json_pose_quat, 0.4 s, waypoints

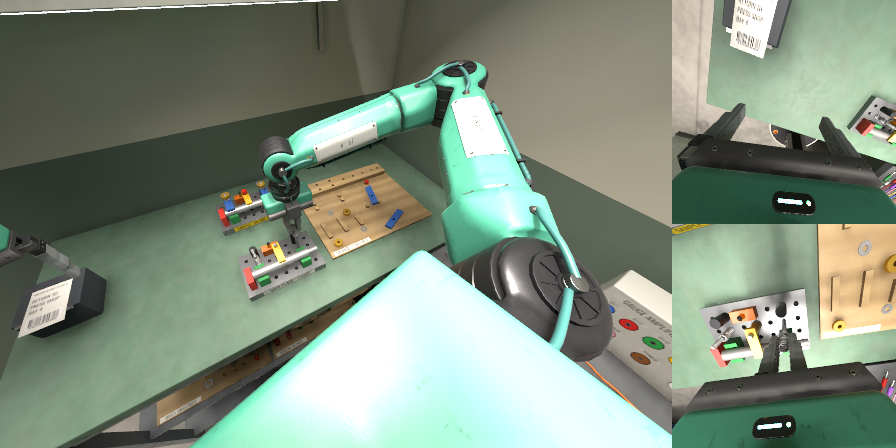R 491 -216 984, 0 0 -100, -20 -98 0, 14. L 566 238 1093, 0 0 -100, 0 -100 0, 110. Base. Head -40 48. Camera 116 -50 1444, 51 -43 -75, -64 -77 0
{"right": {"position": [0.491, -0.216, 0.984], "rotation": [0.001, 0.995, -0.098, -0.001], "gripper": 0.014}, "left": {"position": [0.566, 0.238, 1.093], "rotation": [0.000, 1.000, 0.000, -0.001], "gripper": 0.110}, "base": [0.000, 0.000, 0.000], "head": [-0.695, 0.843]}

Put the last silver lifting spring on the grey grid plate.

{"right": {"position": [0.491, -0.217, 0.967], "rotation": [0.001, 0.995, -0.099, -0.002], "gripper": 0.000}}
